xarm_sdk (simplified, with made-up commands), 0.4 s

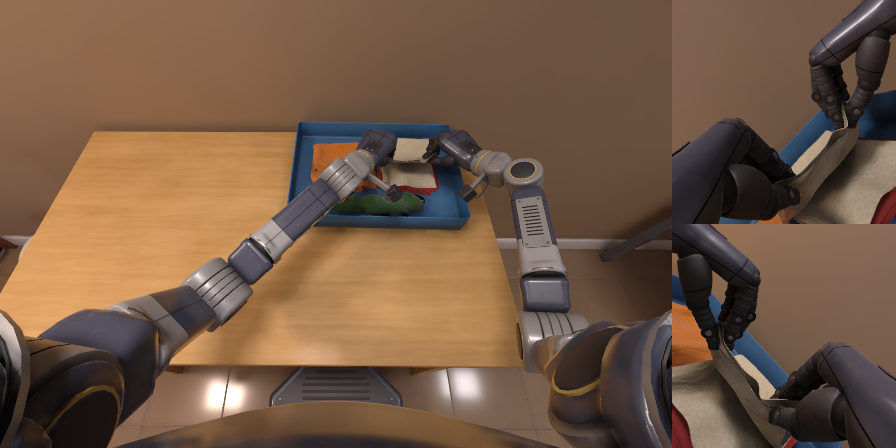R 633 -243 943, 45 30 -84, 70 46 54, 0, tips 15 42 125, 22 53 126, 5 52 126, -13 47 122, -27 49 110. L 631 -134 945, 45 -29 -84, -71 46 -54, 0, tips 14 -38 126, 20 -52 126, 3 -51 127, -12 -47 121, -28 -49 109. Base. Head 0 60. Camera 101 -2 1521, 50 0 -87, 0 -100 0
right.set_servo_cartesian([632.9, -242.5, 942.6, 147.1, 0.1, 123.6])
right.set_gripper_position(0)
right.move_thumb(15.3, 41.6, 125.2)
right.move_index(21.6, 52.9, 126.4)
right.move_middle(5.3, 51.7, 126.4)
right.move_ring(-12.5, 47.3, 121.9)
right.move_little(-27.4, 49.3, 109.6)
left.set_servo_cartesian([630.9, -134.1, 944.8, -147.4, 0.1, -123.1])
left.set_gripper_position(0)
left.move_thumb(14.2, -37.9, 125.8)
left.move_index(20.1, -51.8, 126.0)
left.move_middle(2.6, -51.0, 127.1)
left.move_ring(-12.4, -46.8, 121.3)
left.move_little(-27.6, -49.0, 109.5)
base.move(0.0, 0.0, 0.0)
head.move(0.0, 59.9)

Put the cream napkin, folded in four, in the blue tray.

right.set_servo_cartesian([614.9, -241.2, 924.9, 146.1, 0.1, 123.5])
right.move_thumb(18.1, 72.8, 109.8)
right.move_index(19.5, 34.2, 118.6)
right.move_middle(4.6, 42.2, 121.7)
right.move_ring(-12.5, 47.2, 121.9)
right.move_little(-27.4, 49.9, 109.5)
left.set_servo_cartesian([613.7, -133.2, 927.6, -146.5, -0.1, -123.1])
left.set_gripper_position(5)
left.move_thumb(19.0, -72.0, 110.2)
left.move_index(19.5, -33.2, 118.2)
left.move_middle(4.7, -39.4, 120.9)
left.move_ring(-12.3, -46.4, 121.1)
left.move_little(-27.7, -49.5, 109.5)
